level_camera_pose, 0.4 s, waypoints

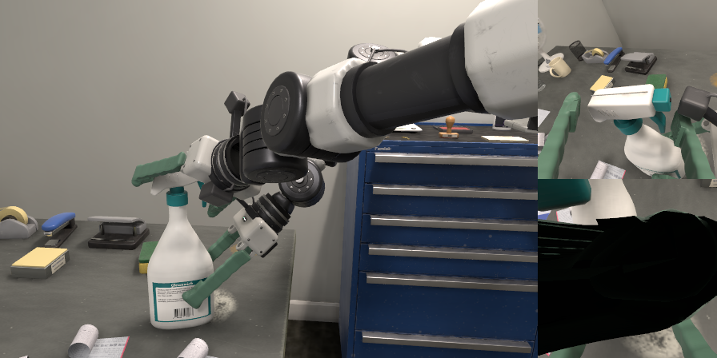R -123 370 675, -73 66 -18, -25 0 97, 57. L -138 204 670, -58 43 69, 79 50 36, 116. Camera 432, 0 26 96, 100 -1 0
R469592419427566482475500597057 L466551417442543569579550536116

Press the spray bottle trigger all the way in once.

R469592419428566481475500597104 L471547411442543569579550536116
